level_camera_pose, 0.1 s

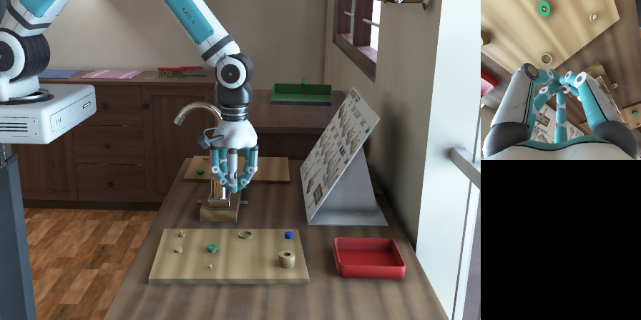R -13 425 1184, 0 100 0, 6 0 100, 31, tips 0 -23 146, 10 -4 146, 14 19 146, -13 19 145, -10 -3 146. Base. Camera 1352, 0 30 95, 100 0 0
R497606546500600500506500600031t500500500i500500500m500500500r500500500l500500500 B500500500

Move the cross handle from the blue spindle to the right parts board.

R501613535500600500506500600016t500515492i481507487m487480487r510483490l521507485
